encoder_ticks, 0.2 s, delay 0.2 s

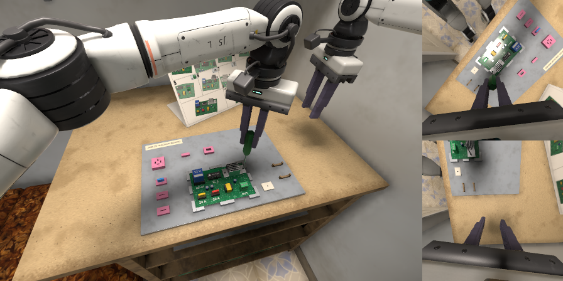R joints 110 39 -114 62 109 -88 110, 580 -339 160, 0 0 -100, 100 0 0, 44. L joints 100 -14 -90 55 -81 93 -141, 466 -125 157, 0 0 -100, 51 86 0, 20. Torso joints 370. Base. Head -4 46. Camera 150 -5 490, 69 -5 -72, -7 -100 0
3298,2489,755,2752,3284,1047,3295,44,3180,1892,1026,2679,1125,3111,444,20,370,0,0,2048,2003,2572

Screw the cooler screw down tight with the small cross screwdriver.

3298,2489,755,2751,3284,1047,3294,44,3186,1891,1025,2674,1133,3113,570,0,370,0,0,2048,2003,2572
